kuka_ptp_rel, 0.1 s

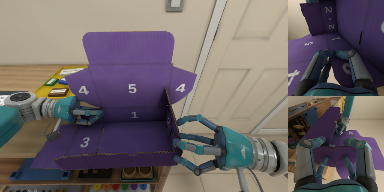R joints -12 24 -25 108 95 -46 -38, 306 -84 93, 31 93 -19, 72 -10 69, 65, tips 0 -42 123, 33 0 122, 0 37 122, -39 0 122. L joints 13 10 2 69 89 -85 -59, 423 138 62, 9 -98 -19, -63 9 -77, 2, tips 0 8 121, 8 0 122, 0 -7 122, -6 0 122. Torso joints 606. Base. Head 0 40. Camera 159 0 350, 76 0 -64, 0 -100 0

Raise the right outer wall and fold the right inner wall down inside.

R: PTP_REL {A1 1.47, A2 1.32, A3 -1.90, A4 2.22, A5 -7.29, A6 1.25, A7 8.29}
R: GRIP(63.9)
L: PTP_REL {A1 0.06, A2 0.02, A3 0.02, A4 -0.14, A5 0.03, A6 -0.02, A7 -0.06}
L: GRIP(0.0)
